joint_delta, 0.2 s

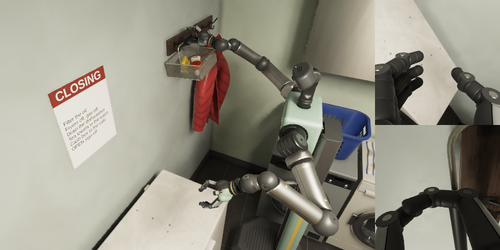R joints 107 44 -69 85 -28 -49 -88, 799 -282 1733, 98 -13 18, 18 -2 -98, 27, tips 0 -21 145, 23 -22 99, 0 23 147, -23 26 148. L joints 124 131 -95 137 -68 -11 -128, 398 539 1281, 79 10 -60, 50 -67 55, 42, tips 0 30 145, 23 -29 147, 0 -29 147, -23 -29 147. Torso joints 928. Camera 188 1278 2244, 29 -75 -59, -93 -37 1

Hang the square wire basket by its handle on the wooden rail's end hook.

R511477506453492517493489t500500500i500500503m500496498r500494498 L500501499500501500499500t500500500i500500500m500500500r500501500
